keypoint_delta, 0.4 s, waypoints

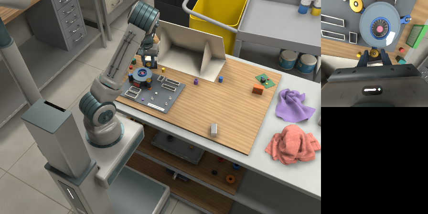R -100 1087 1208, 0 100 0, -98 0 19, 36. Base. Camera 1180, -3 77 64, 100 3 0

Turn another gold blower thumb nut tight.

R500500500478501504520501496 B500500500
